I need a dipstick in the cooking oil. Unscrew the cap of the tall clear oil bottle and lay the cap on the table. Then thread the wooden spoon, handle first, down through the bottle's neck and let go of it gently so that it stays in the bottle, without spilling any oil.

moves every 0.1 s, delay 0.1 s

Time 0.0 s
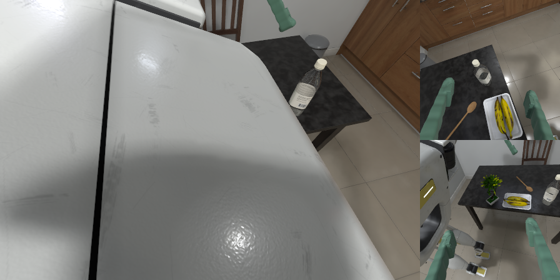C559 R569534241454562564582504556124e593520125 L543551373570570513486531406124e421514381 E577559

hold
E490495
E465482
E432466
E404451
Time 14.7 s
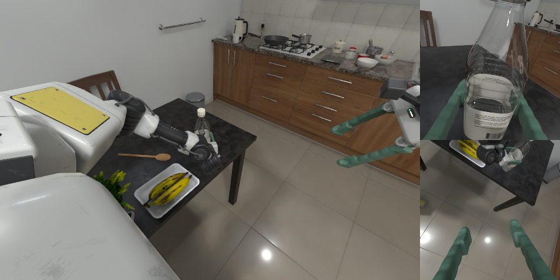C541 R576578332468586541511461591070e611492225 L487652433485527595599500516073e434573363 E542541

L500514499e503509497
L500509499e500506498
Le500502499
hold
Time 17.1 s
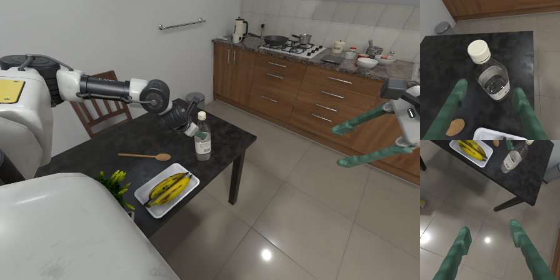C541 R576578333468586541511461591070e611493225 L481627415523573565570534437082e393547358 E542541

L493477504484522515495
L496478506484522515500
L499478508485522514494e530481514
L503480511485521514500e542477517
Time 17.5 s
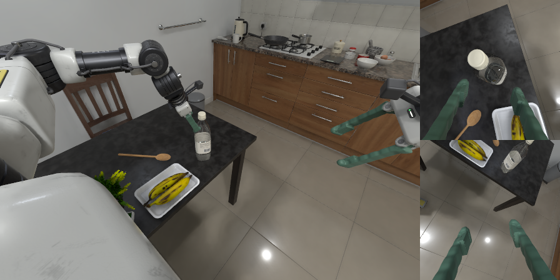C541 R576578333468586541511461591070e611492226 L479617417522590538537528412075e394540358 E542541

L506483513486519514491e553471517
L509486513489516512500e556470515
L511488514492513509500e555472511
L511492514493512509500e559475507
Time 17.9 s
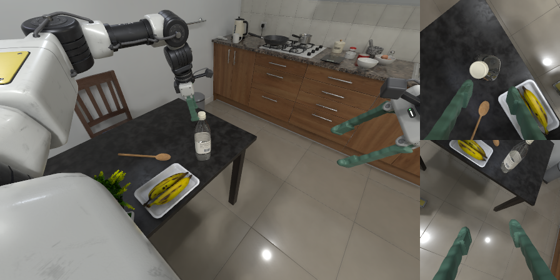C541 R576578332468586540511461591070e610492225 L481610422513598515508514401062e413529365 E542541

L511493514493511508500e563480504
Re499502500 L508496512494509507500e560489500
L509492511496507505500e554492498
L506496509496507505500e558500495
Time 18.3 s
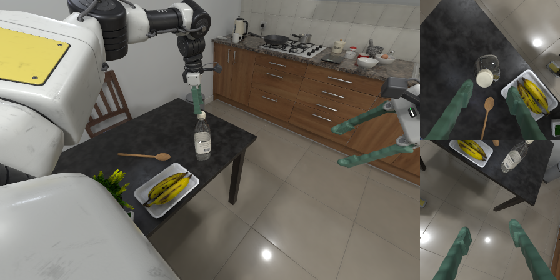C541 R576578332468586541511461591070e610492225 L485607427504600503491504400062e438521366 E542541

L505496507497505504500
L503498504
L503496503501501501500
hold
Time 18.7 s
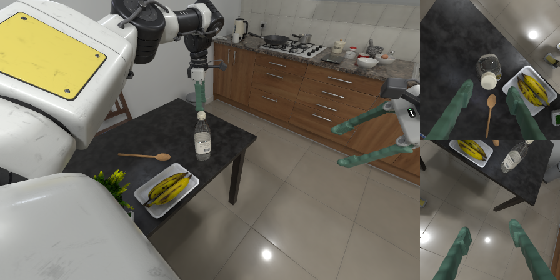C541 R576578332468586541511461591070e609492225 L487605429500600500486500401062e457521364 E542541

R498500500
hold
L501502501
L502509501
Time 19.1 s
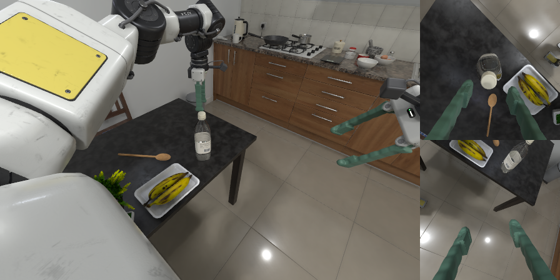C541 R576578332468586541511461591070e610492225 L488606430500600500485500401062e458521364 E542541

L502517500500500500497e496504502
L501521500e494505503
L501521501
L501519501
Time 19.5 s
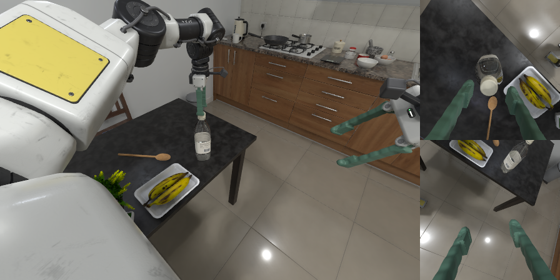C541 R576578333468586541511461591070e610492225 L488613430500600500485500401059e458523365 E542541

L500516500500500500467
L500510500
hold
L500501500
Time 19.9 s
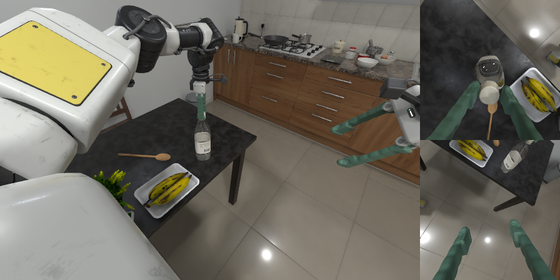C541 R576578332468586541511461591070e610492225 L488618430499600500485500401036e457527365 E542541

hold
hold
L500501500500493499500
L500502500500484499500
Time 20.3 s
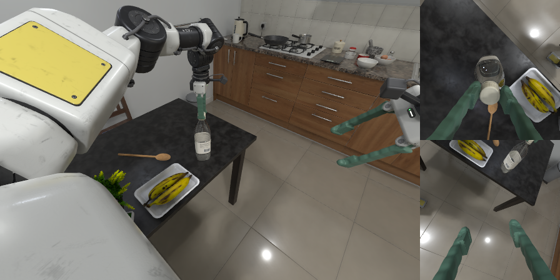C541 R576578333468586541511461591070e610492226 L488618430500600500486500401035e457527365 E542541

L500503500500470500500
L500503500500457500500
L501503501500451500500
L501503501500449500500
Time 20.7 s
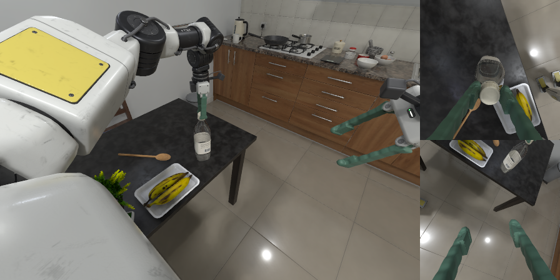C541 R576578333468586541511461591070e610492226 L488618430500600500535500406035e457529366 E542541

L501503501500449500500
L500502500500450500500
L500502500500450500500
L500502501500450500500
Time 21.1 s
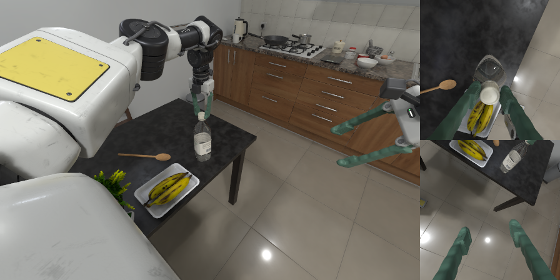C541 R576578333468586541511461591070e610492226 L489618430500600500589500454035e459532366 E542541

L499502501500450500500
L499501501499450500500
L499501501499450500500
L500501500499451501500
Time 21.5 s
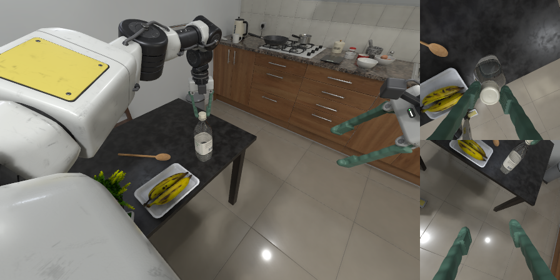C541 R576578333468586541511461591070e610492226 L488618430501600500596499526035e458532366 E542541

L500500499499453501500e499495499
L500500499500457500500e493491501
L498497498500470500500e494491501
L499494499499486500500e501492499
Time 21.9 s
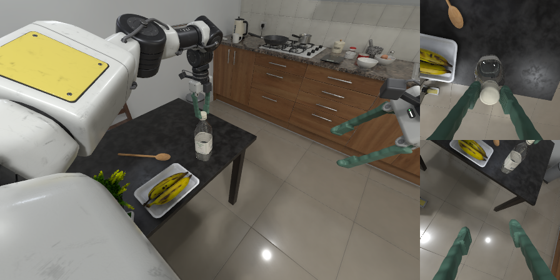C541 R576578333468586541511461591070e610492226 L488618430500600501560499580035e457531366 E542541

L500494499
R501500499
hold
L500498499
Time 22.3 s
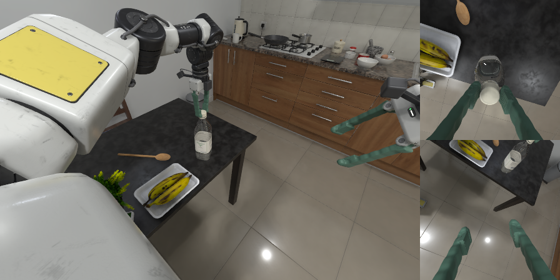C541 R576578332468586541511461591070e610492225 L488616430500600500555500583035e457528365 E542541

hold
hold
hold
L500499500500510500500
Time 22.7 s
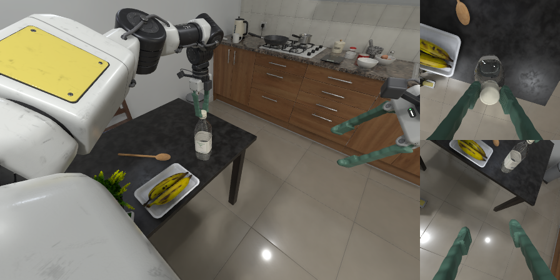C541 R576578332468586541511461591070e610492225 L488616430500600500555500583035e457528365 E542541

L500499500500521500500
L500499500501535500500
R500500500 L500499500501547500500e493487499
L500499500500552500500
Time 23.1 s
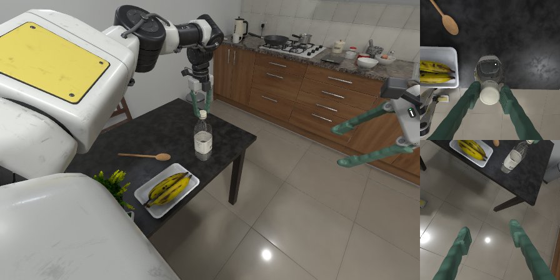C541 R576578332468586540511461591070e610492225 L488616430500600500583500556035e457527365 E542541

L500499499500549500500
L500502499501537500500e495490500
L500504500500523500500
L500505500500510500500
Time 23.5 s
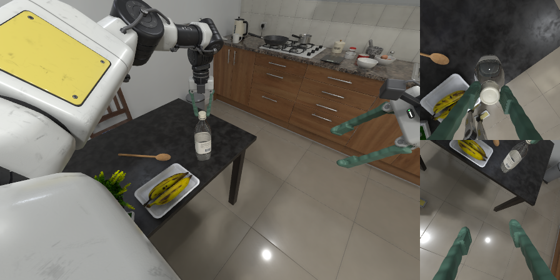C541 R576578333468586541511461591070e610492226 L489618430500600500600500496035e456523365 E542541

L500507499500502500500
L500504500500492500500
L500504500500483500500
L500504501500468500500
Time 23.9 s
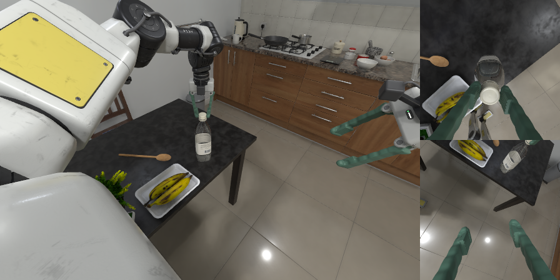C541 R577579333468586541511461591070e610492226 L489619430500600500600500498035e457524365 E542541

L500504501500455500500e498509502
L499504501500448500500e498510503
L499504501500448500500e500511503
L500504502500450500500e502510501
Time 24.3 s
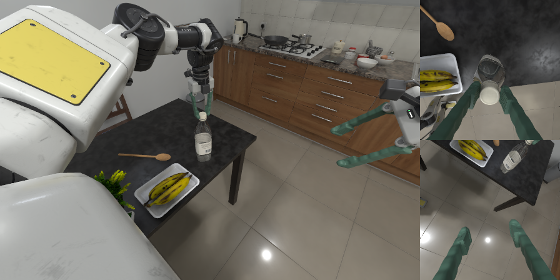C541 R576578333468586541511461591070e610492226 L488618430500600500581500559035e456526366 E542541

L500504501500455500500e503509502
L501502501500469500500e501505501
L499499500500483500500
L499494500500492500500e500495500
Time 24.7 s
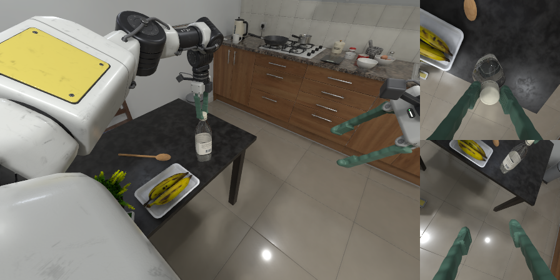C541 R576578333468586540511461591070e610492226 L489618430500600500539500592035e457529366 E542541

L500490501e502492499
L501493500e503494499
Le501499501
L501497501
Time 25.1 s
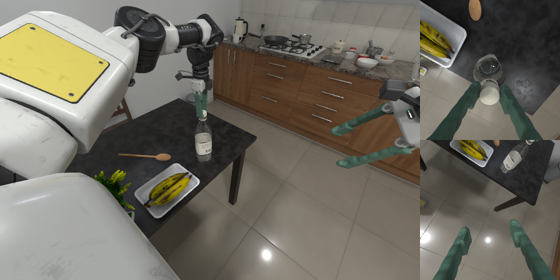C541 R576578333468586540511461591070e610492226 L489616430500600500535500594035e457527366 E542541

hold
hold
L497492501500502500500
L492487503502504501500
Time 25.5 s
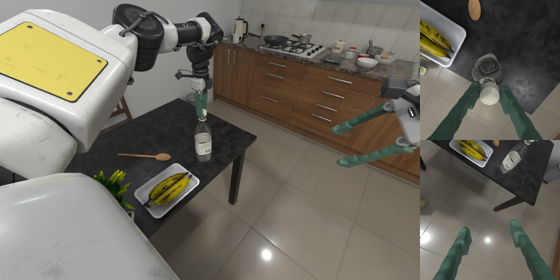C541 R576578332468586541511461591070e610492225 L488615430500600500535500594035e456526365 E542541

L481501509505510501500
L470523514507516501500
L464537517508519501500
L463540518509520502500
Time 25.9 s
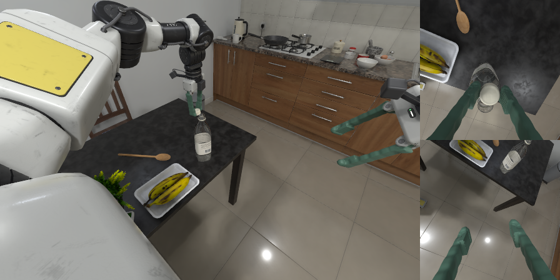C541 R576578333468585541511461591070e610492226 L479617435500600508551493586035e446525367 E542541

L461549517510520504500e455524504
L461554519511520506500e457528501
L460560519510521507500e465529501
L500506506499500500500e500501500
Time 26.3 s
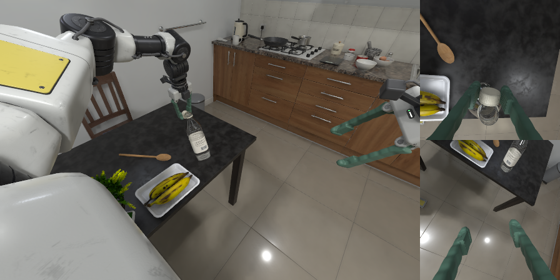C541 R576578333468585541511460591070e610492228 L464629443501598521574485565035e428530370 E542541

L521467505e510481498
Le512487500
R502501492 L499499492
L501497500
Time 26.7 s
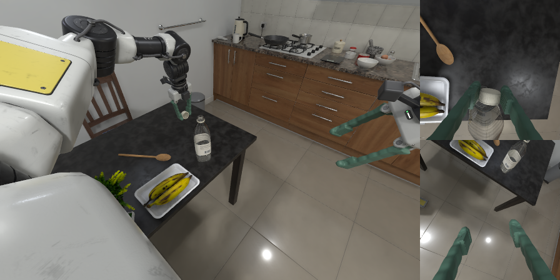C541 R576579333468586540511461591070e609493227 L466627443501598520571485569035e427531368 E542541

hold
R500502504
L501499500
hold
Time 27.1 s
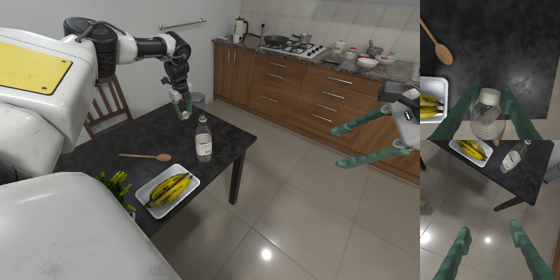C541 R577580333468586540511461591070e610493225 L467628442502598520571485569035e428531367 E542541

L498500499502501501500
L490512504506504504500
L482522509510507506500
L478527511513510508500
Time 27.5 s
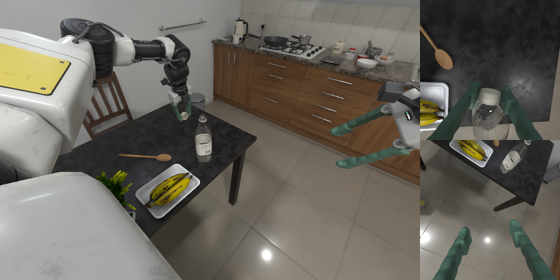C541 R577580333468586541511461591070e610493226 L464631444499597526574484565035e426532368 E542541

L476527510515511509500e472517496
L475527510515512509500
L474528511515512509500e473520494
L475529512516511509500e476521494
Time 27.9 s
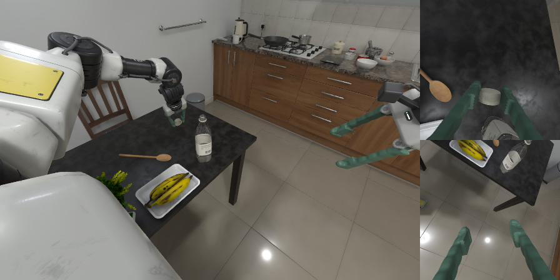C541 R577580333468586541511461591070e610493227 L454642449492589546586483548035e416538367 E542541

L476529511516511509500e477521493
R500500500 L476528510516512509500e477522492
L475527511516512509500e480523492
L475527510516512509500e482525491
